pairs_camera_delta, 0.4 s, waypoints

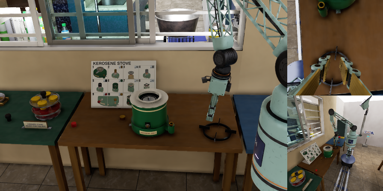R 356 103 1658, -9 84 54, 33 -48 81, 31. Base. Camera 1041, -5 -87 -50

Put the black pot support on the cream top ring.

position x=-4 y=+57 z=+38 | base forward=+0 left=+0 turn_left=+0.0
